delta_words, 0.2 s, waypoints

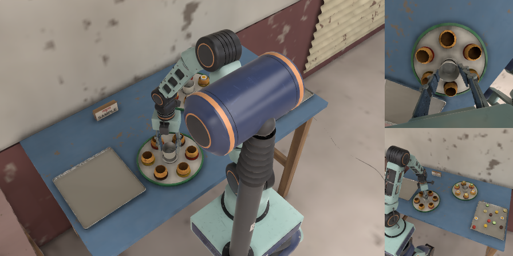R -105 1140 919, 0 100 0, 99 0 -17, 56. Base. Camera 1217, -1 75 67, 100 1 0

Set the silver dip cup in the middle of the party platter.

R down 9 near 1 close 1 B500500500
